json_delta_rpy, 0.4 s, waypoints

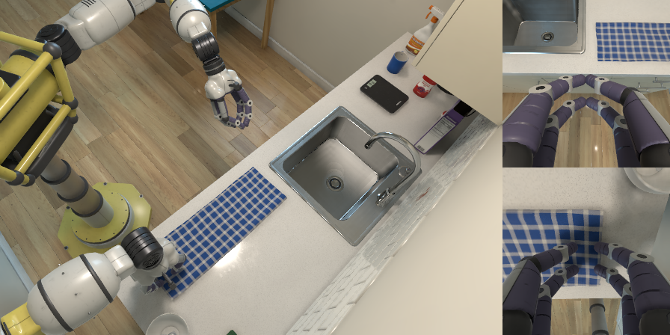R 686 -284 939, 0 -1 -100, -50 -87 1, 35, tips 30 -31 235, 29 30 235, -29 31 234, -29 -31 234. L 767 372 1036, 53 -31 -79, -50 -86 0, 0, tips 30 9 234, 29 -13 234, -29 -11 234, -29 12 234. Camera 961 -421 2160, -6 47 -88, 96 28 8

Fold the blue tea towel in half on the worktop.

{"right": {"position": {"x": 0.0, "y": -0.2, "z": -5.2}, "rotation": {"roll": 0.1, "pitch": -0.1, "yaw": 0.0}, "grip": 0.17, "thumb": {"thumb_x": 0.0, "thumb_y": 1.0, "thumb_z": 0.0}, "index": {"index_x": 0.0, "index_y": 0.4, "index_z": 0.1}, "middle": {"middle_x": 0.0, "middle_y": -0.4, "middle_z": 0.1}, "ring": {"ring_x": 0.0, "ring_y": -0.4, "ring_z": 0.1}}, "left": {"position": {"x": -0.1, "y": -0.3, "z": 0.1}, "thumb": {"thumb_x": 0.0, "thumb_y": -2.4, "thumb_z": -1.1}, "index": {"index_x": 0.0, "index_y": 3.4, "index_z": -0.9}, "middle": {"middle_x": 0.0, "middle_y": 2.9, "middle_z": -1.9}, "ring": {"ring_x": 0.0, "ring_y": -4.4, "ring_z": -0.9}}}
